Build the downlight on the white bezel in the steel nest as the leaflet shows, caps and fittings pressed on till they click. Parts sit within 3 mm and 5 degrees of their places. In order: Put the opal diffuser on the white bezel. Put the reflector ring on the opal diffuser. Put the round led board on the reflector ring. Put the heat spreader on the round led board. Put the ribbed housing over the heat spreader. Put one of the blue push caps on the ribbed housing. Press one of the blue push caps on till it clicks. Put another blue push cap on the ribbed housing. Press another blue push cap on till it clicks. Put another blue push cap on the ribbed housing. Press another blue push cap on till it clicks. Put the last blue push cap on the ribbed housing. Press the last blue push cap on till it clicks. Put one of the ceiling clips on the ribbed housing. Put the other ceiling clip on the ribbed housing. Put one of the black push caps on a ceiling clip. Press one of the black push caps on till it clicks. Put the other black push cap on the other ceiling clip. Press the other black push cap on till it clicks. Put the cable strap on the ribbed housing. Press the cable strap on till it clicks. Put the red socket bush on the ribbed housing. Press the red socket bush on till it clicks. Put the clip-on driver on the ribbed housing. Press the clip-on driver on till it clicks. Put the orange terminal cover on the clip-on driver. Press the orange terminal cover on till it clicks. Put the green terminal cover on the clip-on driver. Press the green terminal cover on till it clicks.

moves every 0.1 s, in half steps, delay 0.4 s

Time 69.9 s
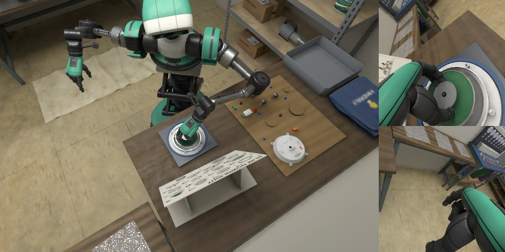C560 R363710438500600500484500401055t515499625i515594625m506543574r490540566l478539560e346704532 L488751383499600500579501561050t515486624i524421626m507421626r490457556l478458551e577720441

Lt500505500
Lt500505500
hold
L502498501
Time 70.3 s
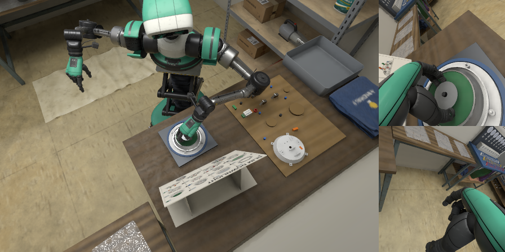C560 R363710438500600500484500401055t515499625i515594625m506543574r490540566l478539560e346704532 L488751383499600500579501561054t515487624i524418626m507419626r490457556l478458551e577720441

L502492501
L500484500t500499500i499501500r500503507l501502507
L500474500t500495500m500502500r500503510l501503508
L500468500t500498500m499500500
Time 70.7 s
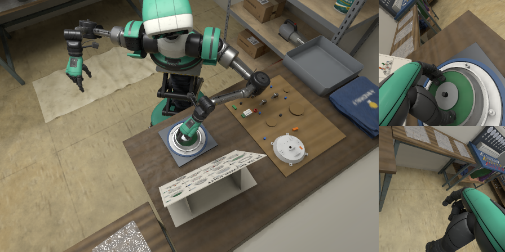C560 R363710438500600500484500401055t515499625i515594625m506543574r490540566l478539560e346704532 L488751383499600500579501561062t515492624i524416626m507416626r490457556l478458551e577720441

L500472500r500500502l500500502
L499482502m500499500r500500502l500500501
L499492502r500500501
hold
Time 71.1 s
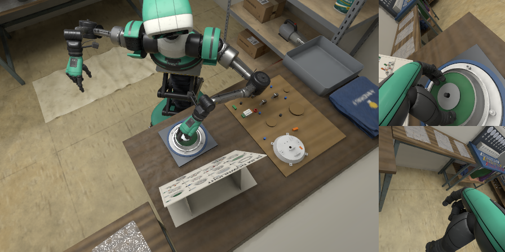C560 R363710438500600500484500401055t515499625i515594625m506543574r490540566l478539560e346704532 L488747383499600500579501561059t515490624i523416626m507417626r490460563l479461558e577719440

hold
hold
L502484501
L506468500
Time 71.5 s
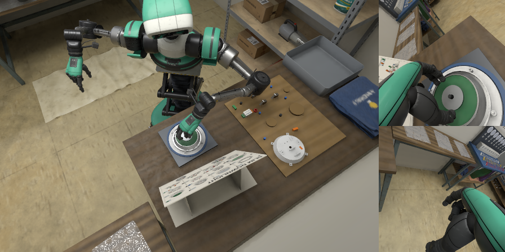C560 R363710438500600500484500401055t515499625i515594625m506543574r490540566l478539560e346704532 L488744383499600500579501561059t515490624i523416626m506416626r490460566l479461559e576719440

L527460503
L553462505t500497500i500502500m500503500
L582468507500492500500t500495500i500504500m500505500
L603478508503484499500i500504500m500505500
L613488509503474499500t500498500i500501500m500501500
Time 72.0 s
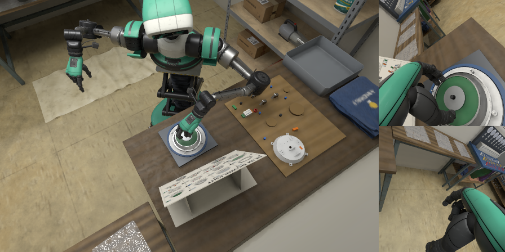C560 R363710438500600500484500401055t515499625i515594625m506543574r490540566l478539560e346704532 L488740383499600500579501561059t515490624i523416626m506416626r490460566l479461560e577717440

L614492507502468501500t500494499i500503499m500503499r500500499l500500499
L614496505500464500500t499500500i500501500m500501500r500500501l501500500
L616498501500462500500t500496500i500503500m500504500r500500499l500500499
L615500497501462498500t500501500i501500500m500500501r500500501l500500501
